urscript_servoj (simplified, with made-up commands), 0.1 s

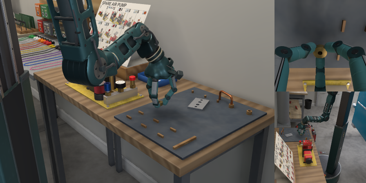R joints -63 3 100 -31 -78 -127, 292 292 46, -1 0 -100, -99 -16 1, 20, tips 0 -18 152, 16 9 152, -16 9 152. Torso joints 787. Base. Camera 253 -648 468, -3 93 -38, 100 2 -3
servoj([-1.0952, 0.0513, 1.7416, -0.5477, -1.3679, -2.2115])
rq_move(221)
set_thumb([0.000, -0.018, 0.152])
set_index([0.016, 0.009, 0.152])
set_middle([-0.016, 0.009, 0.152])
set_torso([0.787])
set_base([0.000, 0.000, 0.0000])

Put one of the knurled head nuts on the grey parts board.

servoj([-1.0503, 0.0259, 1.6941, -0.5458, -1.2788, -2.2094])
rq_move(247)
set_thumb([0.000, -0.008, 0.148])
set_index([0.003, 0.002, 0.146])
set_middle([-0.003, 0.002, 0.146])
set_base([0.000, 0.000, 0.0003])
